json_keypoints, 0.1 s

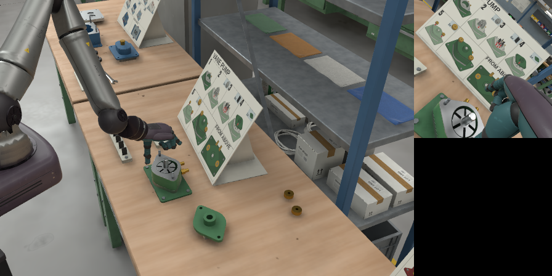R 475 -82 121, 20 -4 -98, 95 -23 20, 70, tips 15 -12 123, 16 104 124, 6 43 77, -10 40 66, -21 39 60. Base. Camera -226 -866 927, 61 53 -59, 66 -75 1
{"arm": {"points": [451.8, -77.0, 239.0, 432.3, -71.8, 112.4, 518.3, -92.9, 130.5], "thumb": [15.4, -11.9, 123.1], "index": [15.5, 103.9, 124.4], "middle": [5.9, 43.0, 76.7], "ring": [-9.8, 40.0, 65.9], "little": [-21.1, 38.9, 59.9]}, "base": [0.0, 0.0, 0.000]}

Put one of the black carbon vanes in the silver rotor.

{"arm": {"points": [452.1, -75.7, 238.6, 437.5, -71.9, 113.0, 513.5, -89.9, 128.9], "thumb": [15.4, -0.9, 124.1], "index": [15.5, 96.9, 125.4], "middle": [6.1, 43.9, 74.3], "ring": [-9.8, 39.9, 65.8], "little": [-20.9, 38.8, 59.9]}, "base": [0.0, 0.2, 0.000]}
